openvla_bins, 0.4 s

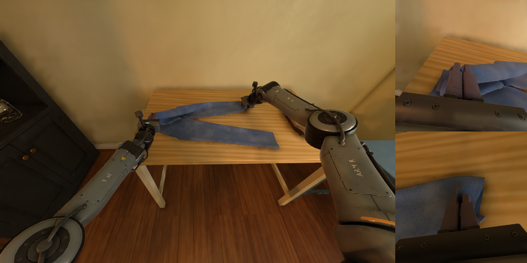R 309 -187 883, -6 -2 100, 100 -6 6, 8. L -234 -84 705, -5 -60 79, 100 -4 3, 6. Base. Head -32 45. Camera 1334, 0 -71 -71

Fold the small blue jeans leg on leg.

136 135 88 128 139 139 15 128 128 128 128 128 128 20 128 128 128 128 128
